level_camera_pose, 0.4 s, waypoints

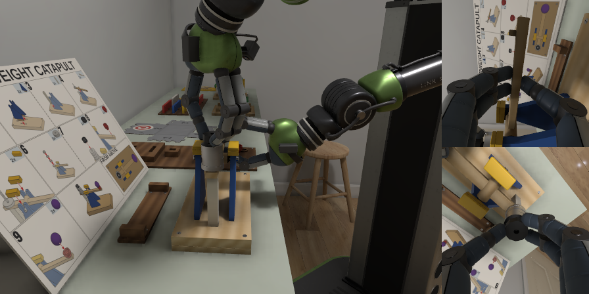R -12 131 468, 0 100 -1, 71 -1 -71, 18, tips 0 -18 145, 12 15 146, -12 17 147. L 6 189 602, -100 4 7, 4 100 0, 5, tips 0 12 145, 12 -10 147, -12 -10 147. Base. Camera 1069, 0 31 95, 100 0 0
R497533367500600499571499429018t500500500i500500500m500500500 L501547400400504507504600500005t500500500i500500500m500500500 B500500500

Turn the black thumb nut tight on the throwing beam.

R497533367500600500567500426022t500498500i500502500m500502500 L501547400400504507504600500000t500490496i500509496m500509497
